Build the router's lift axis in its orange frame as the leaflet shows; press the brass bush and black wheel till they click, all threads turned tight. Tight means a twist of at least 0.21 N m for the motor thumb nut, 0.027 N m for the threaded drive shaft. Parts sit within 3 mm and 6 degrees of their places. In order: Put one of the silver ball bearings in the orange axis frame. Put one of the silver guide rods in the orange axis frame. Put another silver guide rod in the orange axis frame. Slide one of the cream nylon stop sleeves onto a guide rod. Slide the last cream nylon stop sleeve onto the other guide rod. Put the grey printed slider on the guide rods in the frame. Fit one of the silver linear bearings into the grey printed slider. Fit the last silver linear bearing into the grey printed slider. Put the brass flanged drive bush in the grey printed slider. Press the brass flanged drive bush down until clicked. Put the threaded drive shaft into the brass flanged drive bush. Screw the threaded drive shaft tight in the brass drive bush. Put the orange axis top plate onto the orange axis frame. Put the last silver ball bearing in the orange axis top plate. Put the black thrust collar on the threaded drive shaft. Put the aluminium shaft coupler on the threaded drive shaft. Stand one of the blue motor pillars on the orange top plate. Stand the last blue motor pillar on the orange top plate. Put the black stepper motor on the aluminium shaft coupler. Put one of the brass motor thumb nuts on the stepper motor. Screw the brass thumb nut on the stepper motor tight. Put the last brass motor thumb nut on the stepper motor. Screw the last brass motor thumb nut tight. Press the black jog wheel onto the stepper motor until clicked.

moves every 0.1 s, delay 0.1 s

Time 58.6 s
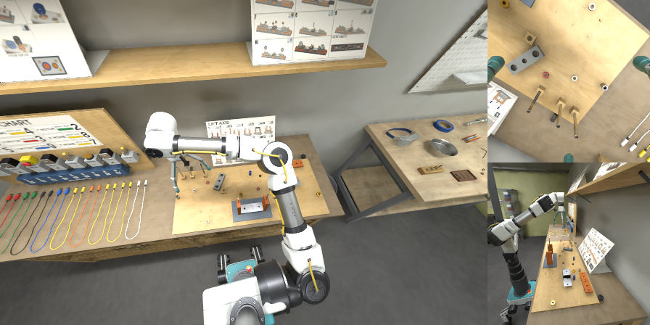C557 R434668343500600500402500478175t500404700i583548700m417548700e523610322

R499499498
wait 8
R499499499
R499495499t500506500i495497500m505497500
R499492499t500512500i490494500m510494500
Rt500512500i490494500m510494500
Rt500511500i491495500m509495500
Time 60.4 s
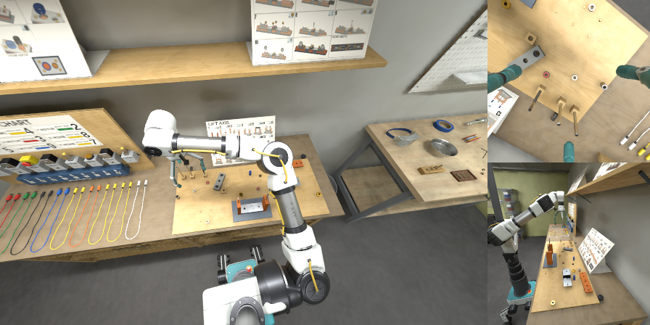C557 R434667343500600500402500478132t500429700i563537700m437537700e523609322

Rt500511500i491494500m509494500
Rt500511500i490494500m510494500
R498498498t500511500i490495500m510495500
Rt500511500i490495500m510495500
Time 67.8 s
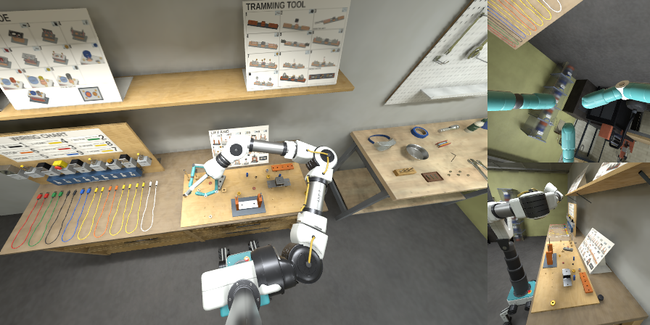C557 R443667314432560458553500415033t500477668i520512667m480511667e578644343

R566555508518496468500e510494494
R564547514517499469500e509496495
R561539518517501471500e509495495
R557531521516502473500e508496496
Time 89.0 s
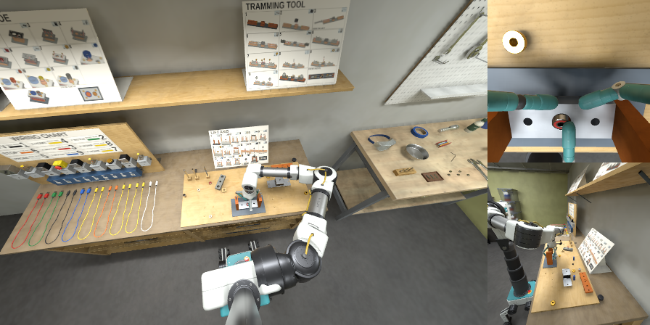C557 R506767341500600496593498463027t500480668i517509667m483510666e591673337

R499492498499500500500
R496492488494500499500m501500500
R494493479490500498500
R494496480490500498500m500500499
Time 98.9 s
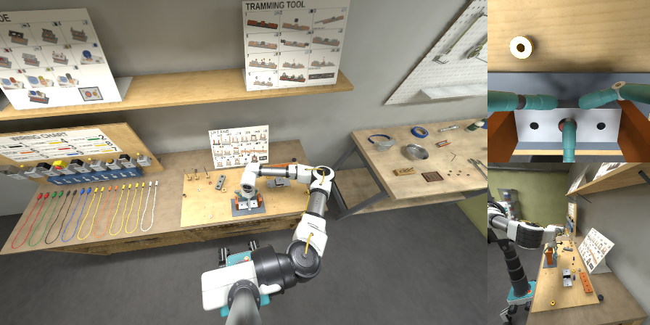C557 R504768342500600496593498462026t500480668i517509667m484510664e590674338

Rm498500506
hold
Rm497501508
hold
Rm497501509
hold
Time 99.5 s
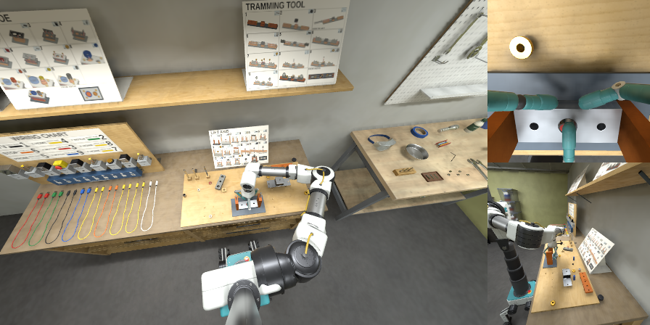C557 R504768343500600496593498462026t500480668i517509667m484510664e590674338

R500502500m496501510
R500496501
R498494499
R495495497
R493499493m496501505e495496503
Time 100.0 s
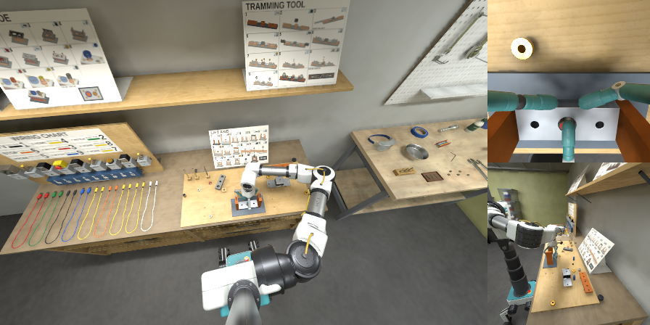C557 R504766343500600496593498462027t500480668i517509667m483510670e590673338

R491502492m496501503e494499503
R492504492m496501502
R495505495m498501500
R497504497m499500499
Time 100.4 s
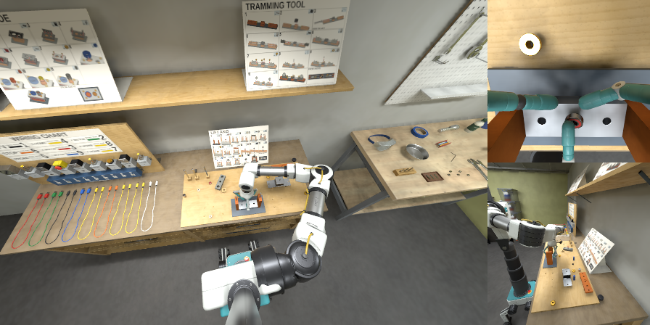C557 R502767341500600496593498462028t500480668i517509667m480511672e588673339

R499504499m499500499
R499504499m500500499
R499504500m501499499
R499505500
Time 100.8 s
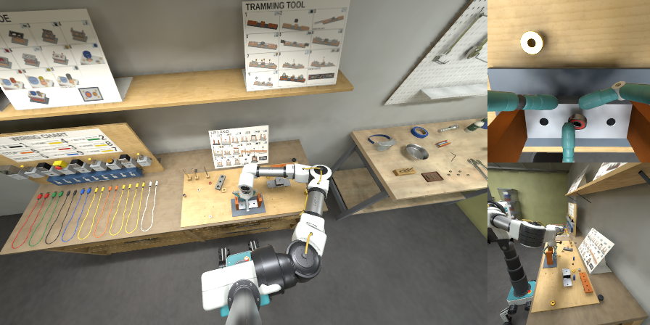C557 R502768341500600496593498462029t500480668i517509667m480511669e587674339

R499505500m501499500
Rm501500500
Rm501500501
R500502500
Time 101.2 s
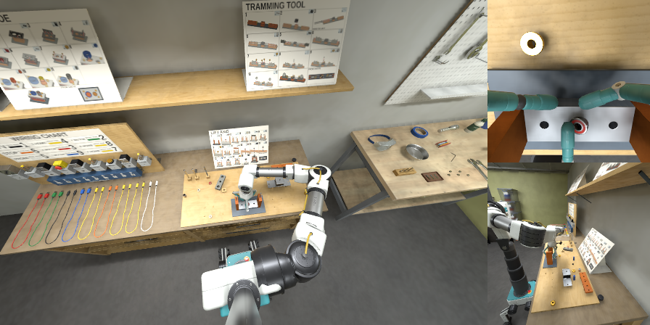C557 R501769341500600496593498462027t500480668i517509667m482509667e587674339

Rm501501502
hold
hold
R501497499m501502503
R501493499
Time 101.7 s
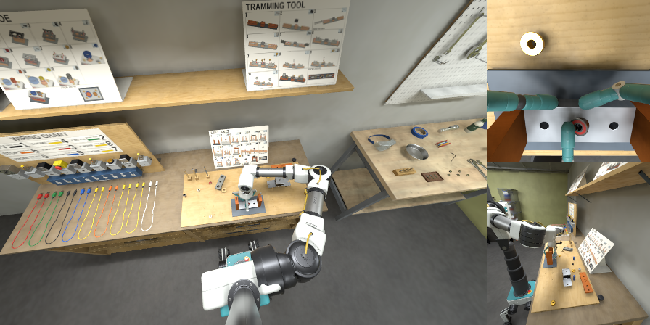C557 R501769341500600496593498462027t500480668i517509667m482509666e587674339

R502490498
R503488496
R506489493m500500499
R508491491m500499499
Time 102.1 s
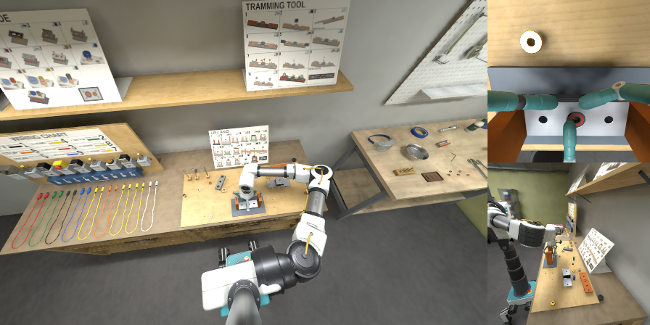C557 R502766340500600496593498462027t500480668i517509667m483511669e588673338

R507495492m500499499
R504497495
hold
hold
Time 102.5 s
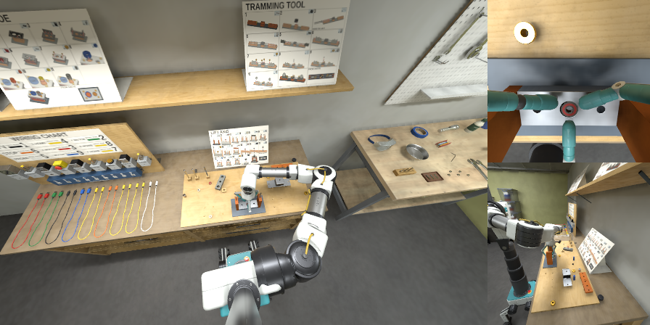C557 R504765338500600496593498462026t500480668i517509667m483510668e590672337

hold
R499488499
R499475499
R499457499
R499444499
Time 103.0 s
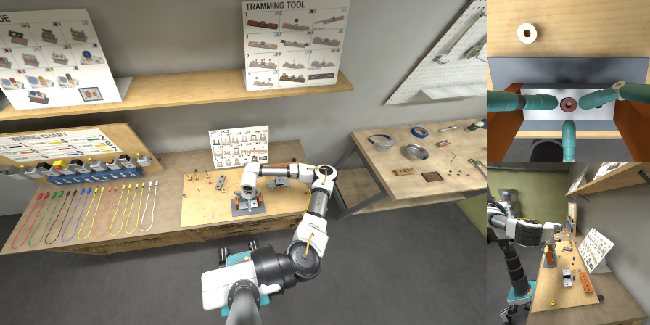C557 R505760338500600496593498462026t500480668i517509667m483510668e591671337

R499435499e507470499
R499430498e505467499
R499429498e503465499
R499430498501499499500
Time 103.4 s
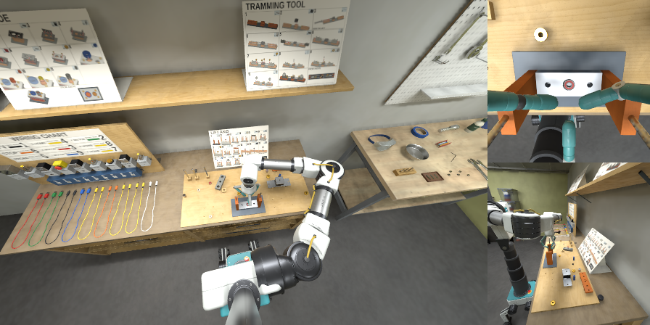C557 R504739338500600497593499462026t500480668i517509667m483510668e592661337

R499436498502500500500
R499443498502500500500
R499457498502500500500
R499470499
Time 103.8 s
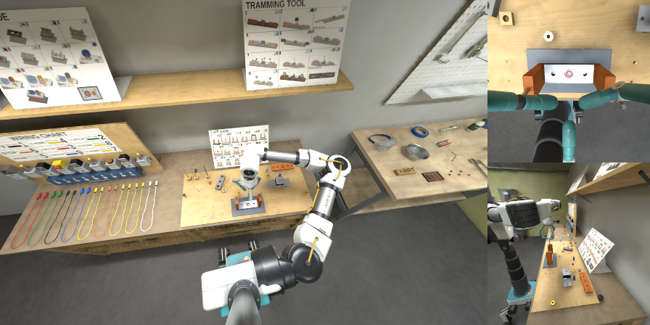C557 R505717338500600499593500463026t500480668i517509667m483510668e593650337

R499483499
R499491499
hold
hold
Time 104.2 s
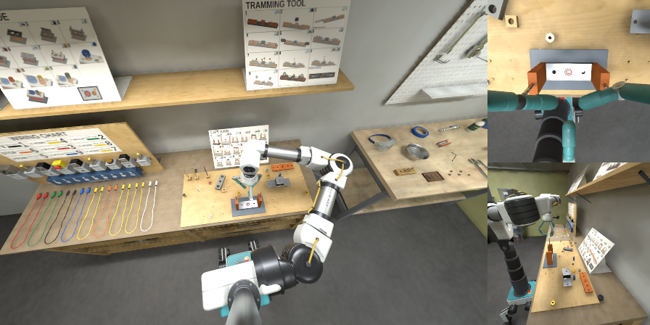C557 R505711338500600500593500463026t500480668i517509667m483510668e592647336

hold
Ri501501501m499500500
Rt500491510i508505511m492504510
Rt500467526i527516527m473516526
Rt500442530i549529530m450529530
Rt500444518i553531517m447531517
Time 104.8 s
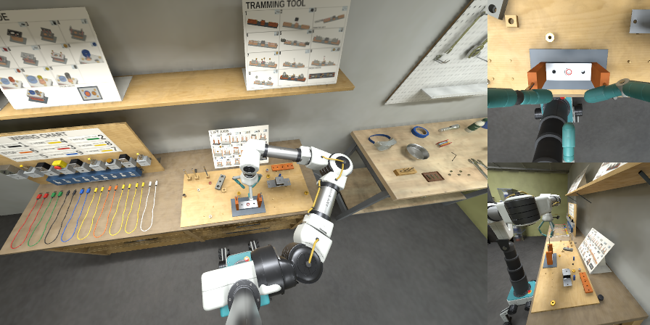C557 R505711338500600500593500463055t500465683i529517682m471517682e592647336

Rt500468505
Rt500484499i514508499m486508499
hold
hold
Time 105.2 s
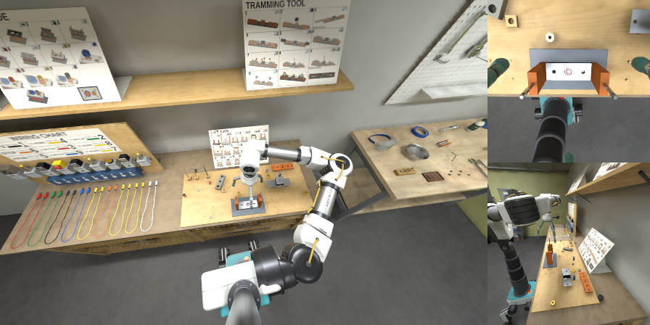C557 R505711338500600500593500463175t500408700i582548699m418548699e592647336

B500501500
B501507499
B502519496
B502533493
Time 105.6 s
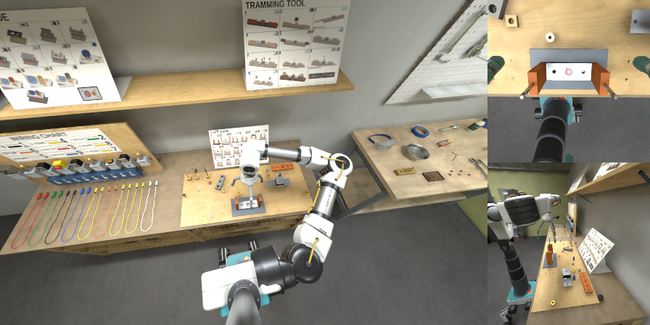C557 R504711338500600499593500463175t500404700i583548699m417548700e591647336

B503545491
B505554490
B506559489
B505561488
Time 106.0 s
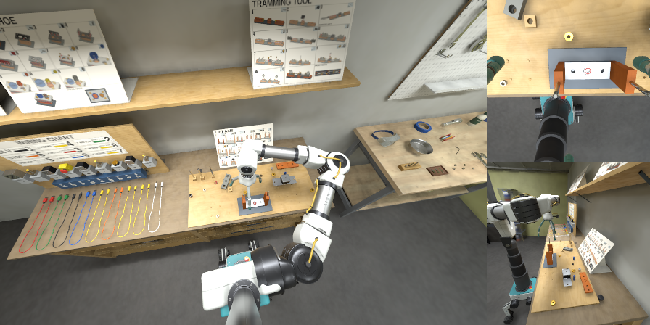C557 R500711337500600500593500463175t500404700i583548699m417548700e585646337

B505560488
B505555489
B505548491
B503539493
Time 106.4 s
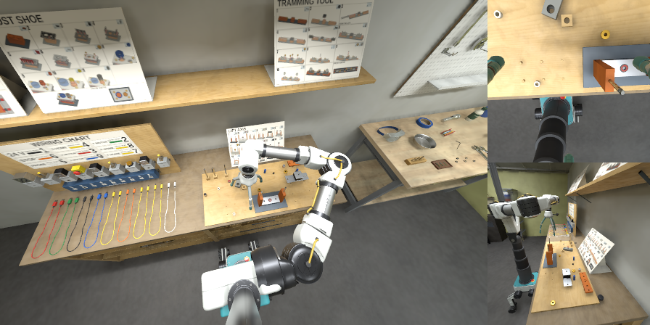C557 R504711338500600500593499463175t500404700i583548699m417548700e592646337

B502528495
B501514497
hold
hold
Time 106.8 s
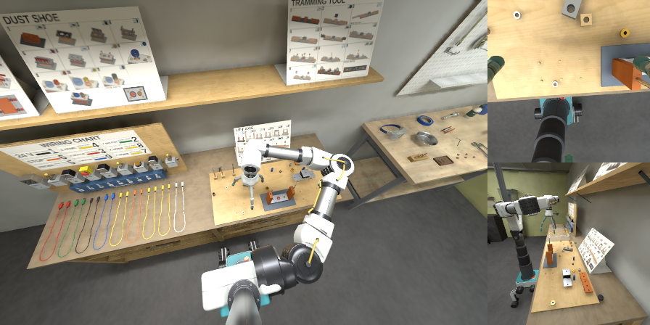C557 R507711339501600500593499463175t500404700i583548700m417548700e598647337

hold
hold
hold
hold
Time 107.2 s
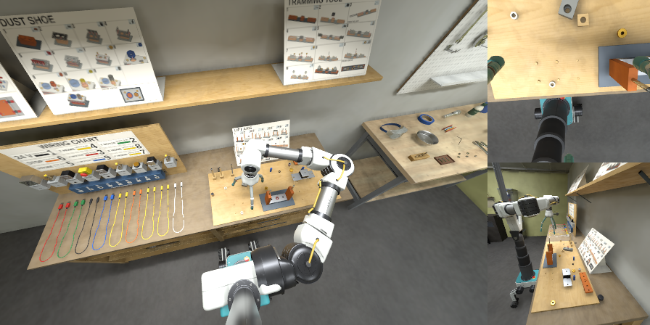C557 R505711338500600499593500463175t500404700i583548700m417548700e593647336

hold
hold
hold
hold
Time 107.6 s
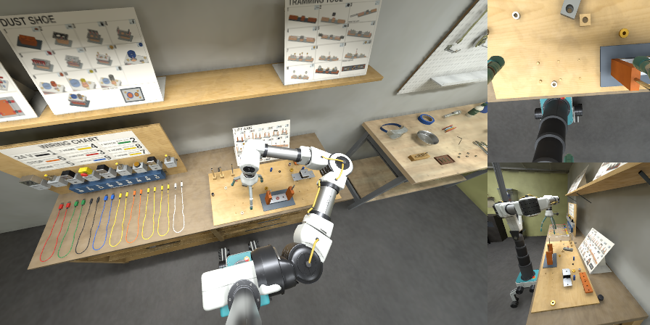C557 R505711338500600500593500463175t500404700i583548700m417548700e592647336

R490501506500499500500t500503500i497498500m503498500
R478503515t500509500i492495500m508495500
R461507529500497500500t500511500i490494500m510494500
R447509540500496500500t500511500i490494500m510494500
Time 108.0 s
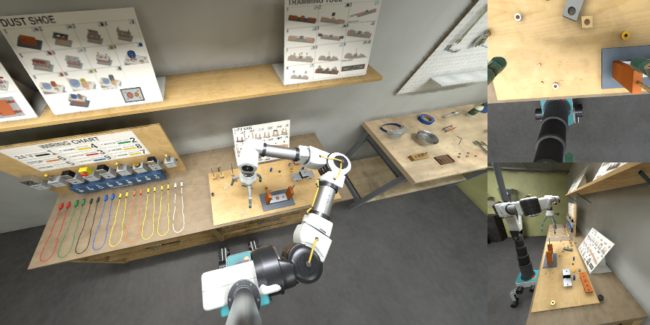C557 R502712340500600499593500463170t500408700i579546700m421546700e589647338

R438511547501495500500t500511500i490494500m510494500
R434512550501495500500t500511500i490494500m509495500
R433512551501495500500t500511500i490494500m510495500
R433512551502495501500t500511500i490494500m510494500
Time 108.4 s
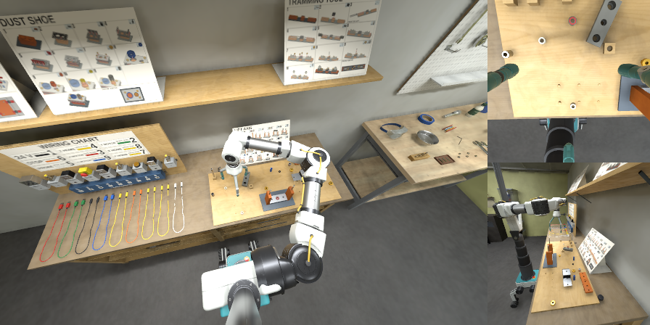C557 R483715355501600499595499468138t500424700i565537700m435538700e570649346

R433512551502495501500t500511500i490494500m510494500
R434512550502496501500t500511500i490494500m510494500
R440511546502496501500t500511500i490494500m510494500
R448509540502496501500t500511500i490494500m510494500
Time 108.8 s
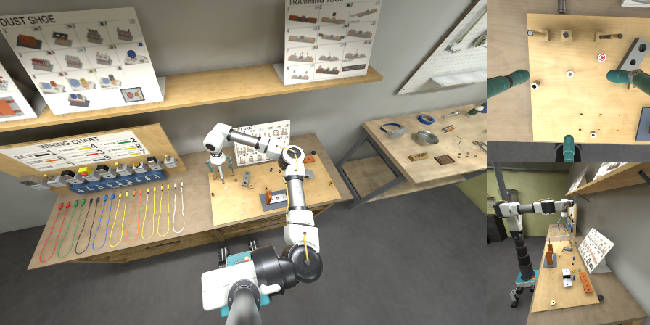C557 R461720372501600499596499473108t500439700i552530700m448530700e546651349

R461507530t500511500i490494500m510494500
R473504521t500512500i490494500m510494500
R485502511t500512500i489494500m510494500
Rt500512500i489494500m511494500
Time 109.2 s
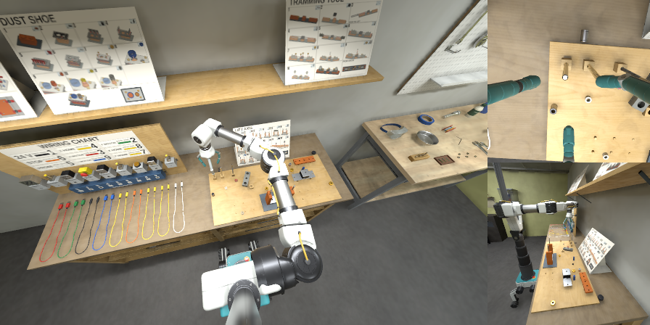C557 R447723384500600499597499477077t500454700i539522700m461523700e529653348

R498499501501499500500t500513500i489494500m511494500
Rt500513500i489494500m511494500
Rt500513500i489494500m511494500
Rt500503499i497498499m503498499
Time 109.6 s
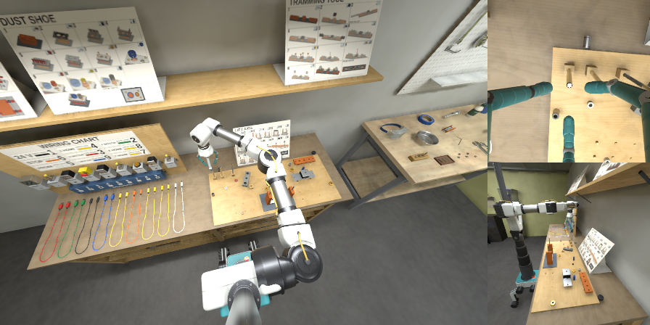C557 R446723385500600500597500478044t500472700i524514700m475515700e527653348

Rt500508497i491495497m509495497
R500501499t500503500i497498500m504498500
R500509501t500503500i497498500m503498500
R500518502t500497501i502501501m498501501
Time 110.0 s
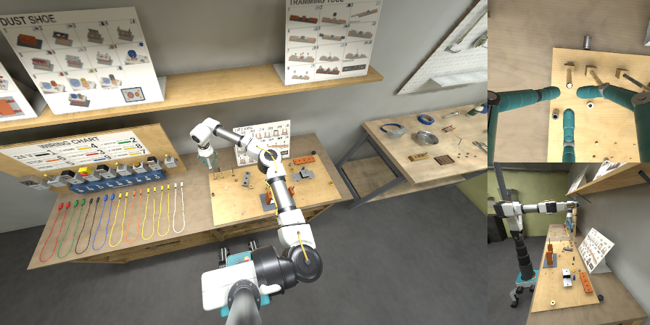C557 R446723385500600500597500478023t500482698i515509698m484509698e527653348

R500526502t500501500i498499500m502499500
R499528501t500507498i492495497m509495497
R499526499t500501501i501501501m500500501
R499519498t500498501
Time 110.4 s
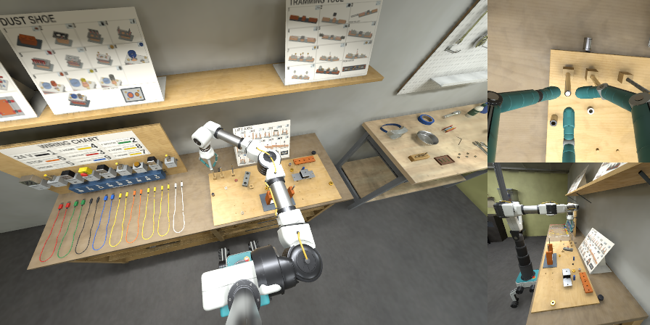C557 R446731386500600500597500478019t500483698i513507698m487508698e526657348

R499511498i505503502m495503502
hold
hold
hold
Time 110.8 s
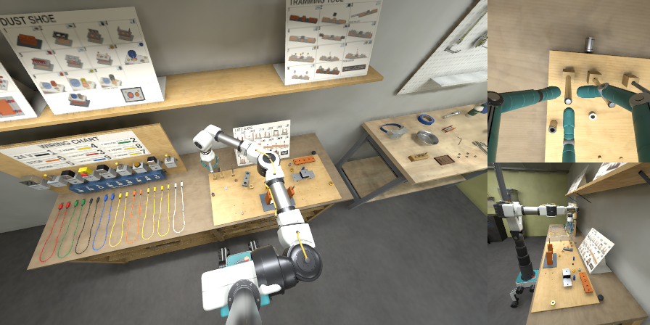C557 R446736386500600500597500478025t500481699i516509700m484510700e526659348

Rt500501500i499499500m501499500
Rt500505500i495497500m505497500
hold
Rt500505500i495497500m505497500
Rt500505500i496498500m504497500
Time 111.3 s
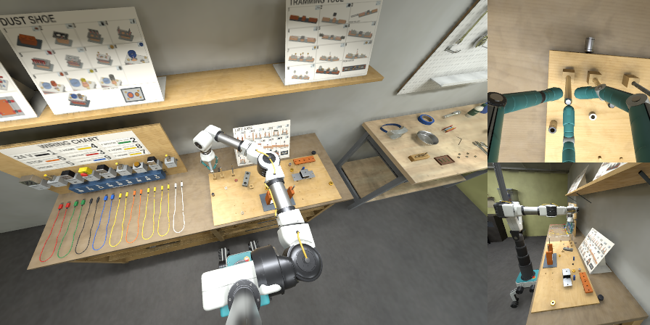C557 R446736386500600500597500478016t500485699i512507700m488507700e526659348

Rt500504499i495497498m505497498
Rt500501500i499500500m501499500
Rt500503499i496498499m504498499
Rt500508497i490494496m510494496
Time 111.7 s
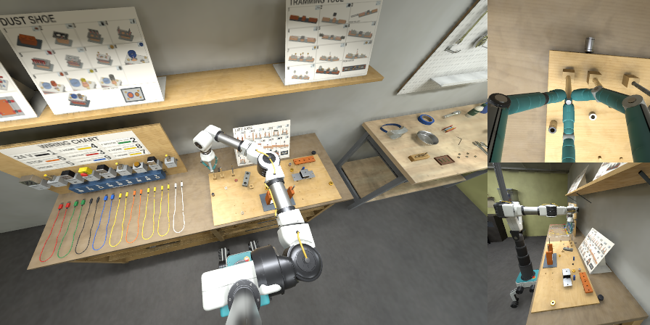C557 R446736386500600500597500478008t500489699i509505699m491505699e526659348

Rt500513495i484490493m517491493
Rt500513495i483490492m517490492
hold
hold
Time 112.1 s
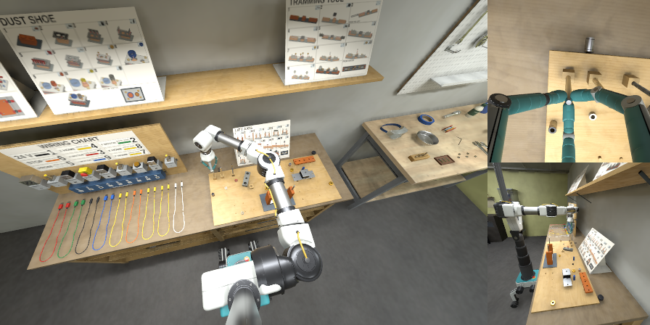C557 R446736386500600500597500478005t500491698i508504699m492504699e526659348

hold
Ri484490493
hold
R499498499
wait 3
R499487498
R500474498
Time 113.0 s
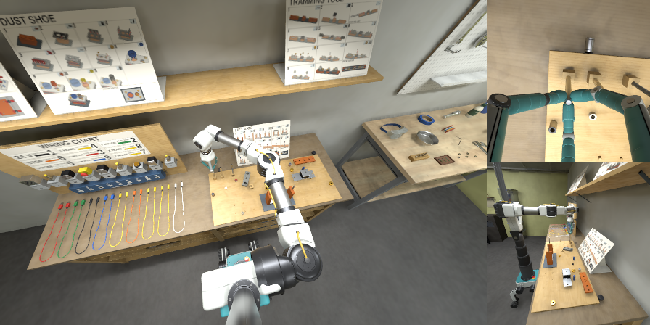C557 R446736387500600500597500478005t500491698i507504699m492504699e526659347

R501456498
R505445496
R514439494
R526443489500499500500
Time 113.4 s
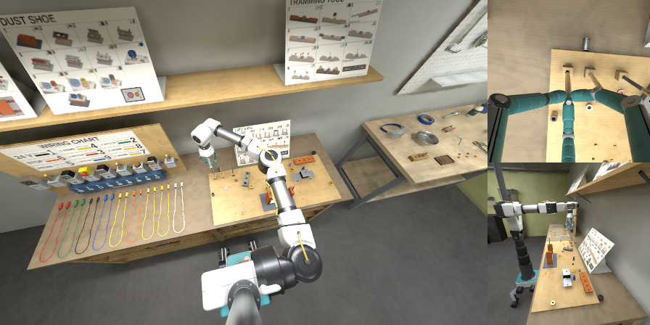C557 R447722386500600500597500478005t500491698i507504699m492504699e527653348

R544456484500496500500
R560471479499493500500e566485502
R571488475499492500500
R575501474499491499500
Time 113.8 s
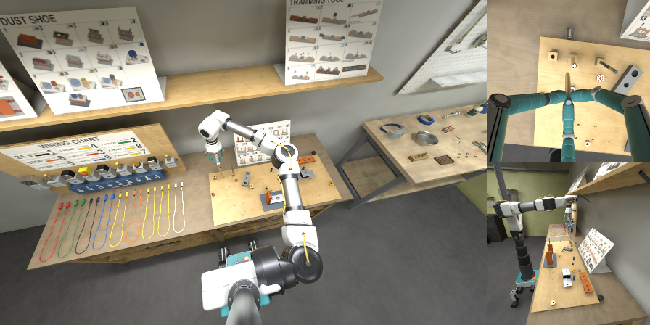C557 R462708381500600501598501483005t500491698i507504699m492504699e542645349

R575509472499492499500
R575513472499492499500
R575514472499492499500
R575514473499492499500
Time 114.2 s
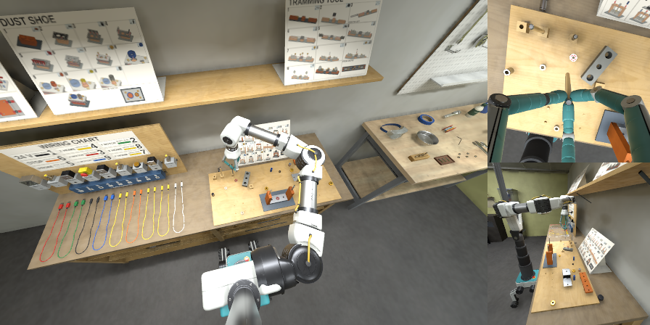C557 R487711373499600501600501492005t500491698i507504699m492504699e568647346

R575514473499492499500
R575514473499492499500
R575513473499492500500
R574513472499492500500t500512496i485489493m517492493
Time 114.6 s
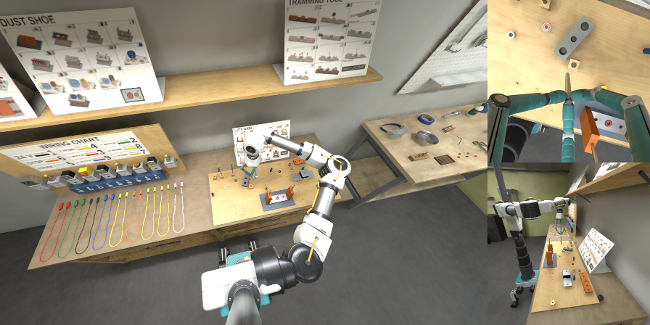C557 R512716365500600501600500501005t500491698i507504699m492504699e593651336

R574513472499492499500e564508445
R574513473499492499500e561507440
R573513473500492499500e556507435
R572512474500493499500
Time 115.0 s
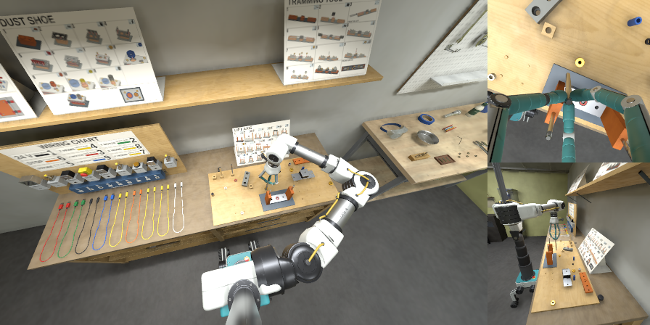C557 R538721356499600500599501511005t500491698i508504699m493504699e614654319

R565511476500493499500
R556509479499494499500
R541507484
R527504489499497500500
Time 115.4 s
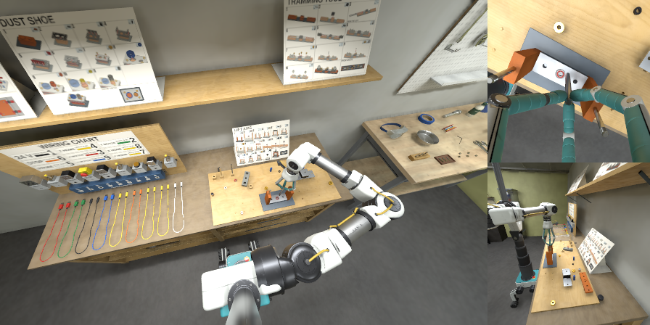C557 R559725349500600500598500519005t500491698i508504699m493504699e629656298

R514502494
hold
R501499498500500499500
hold
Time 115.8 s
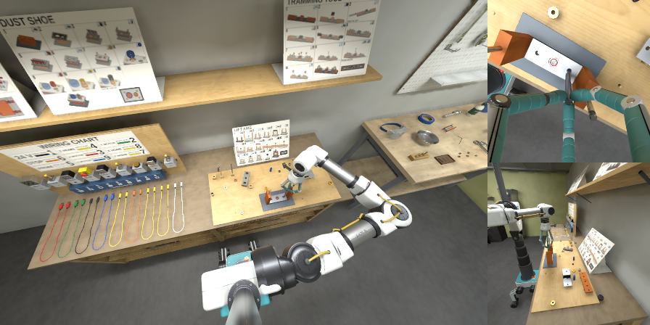C557 R564726347499600500598501520005t500491698i508504699m493504699e632657291

Ri484490493m516490493
R499498499
R498499500
R497501502500500499500
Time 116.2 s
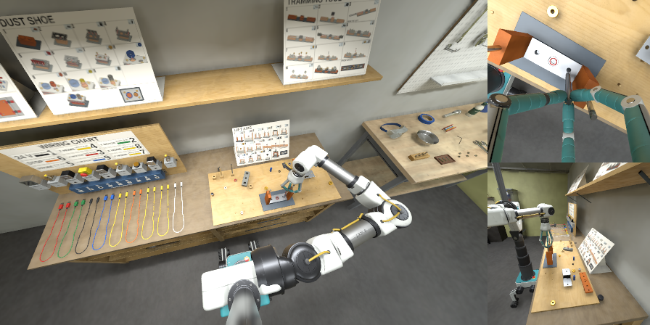C557 R564726347500600500598500520005t500491699i508504699m493504699e632657291

R496502503
R496502503
R496502501500500499500
R497502500
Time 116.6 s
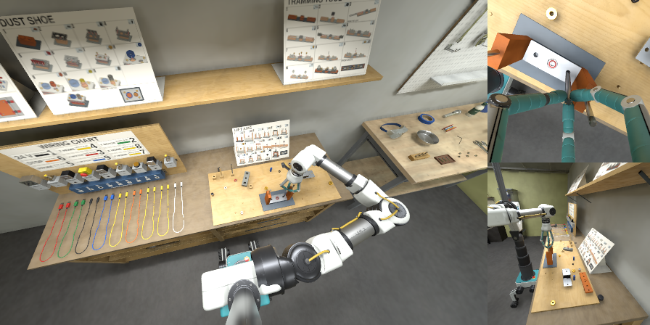C557 R564727348501600500598499520005t500491699i508504699m493504699e632657293

R498502499
hold
hold
R499499498
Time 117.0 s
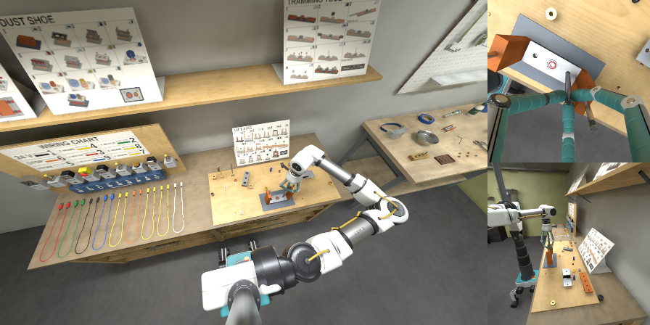C557 R563728349502600500598499520005t500491699i508504699m493504699e631657294

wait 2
R499500499
R499501499
R499502499
R499503499
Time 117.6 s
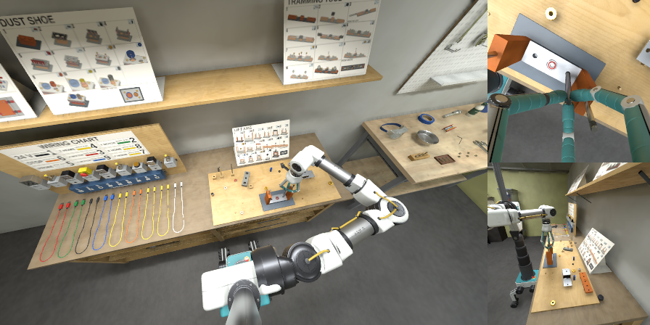C557 R563729349502600500598499520005t500491699i508504699m493504699e631657294

R499503499
R499503498
hold
hold
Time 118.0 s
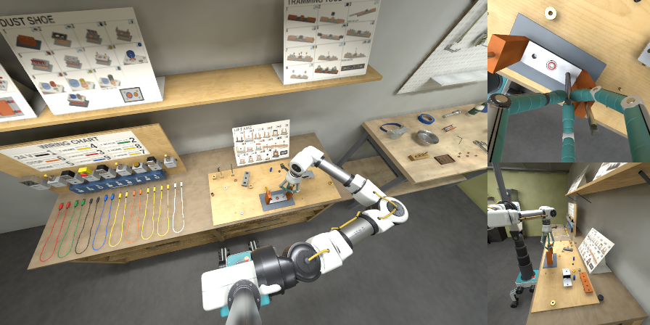C557 R563730349502600500598499520005t500491699i508504699m493504699e631657294

hold
R499502499
R499506499
R499508499
R499508499
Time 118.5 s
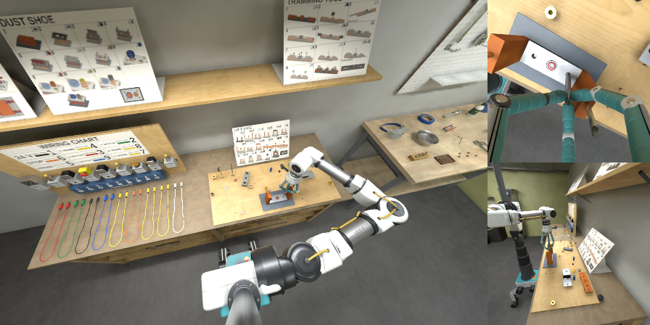C557 R563731349502600499598499520005t500491699i508504699m493504699e631658294

R499506499501500500500
hold
hold
hold
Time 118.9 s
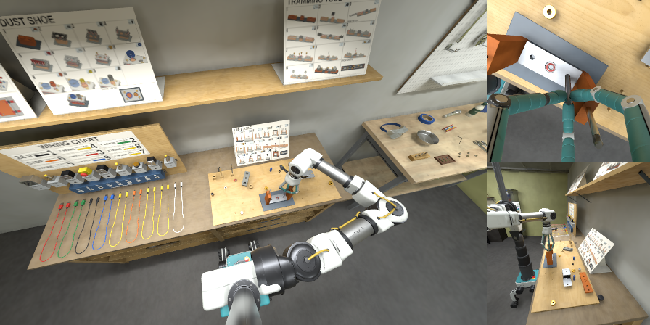C557 R563734349502600500598498520005t500491699i507504699m493504699e631658293

Rt500509497i488492494m513493494
Rt500503499i496497498m504498498
Rt500499500i501500500m499500500
R499498499t500499500i501501500m499501500
Rt500498500i501501500m499501500
Rt500498500i502501500m498501500
Rt500494500i505503500m495503500
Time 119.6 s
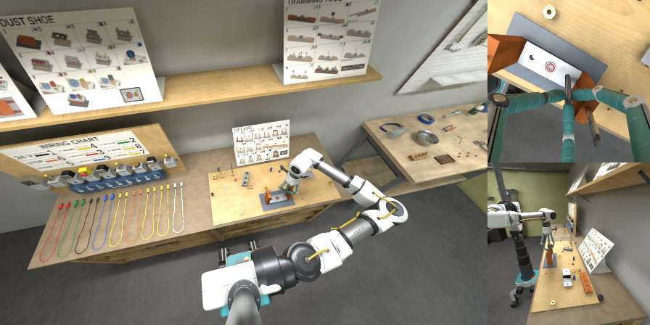C557 R563734349502600500598498520010t500488699i510505699m490505699e631658293

Rt500494500i506503500m494504500
Ri505503500
hold
R499497498
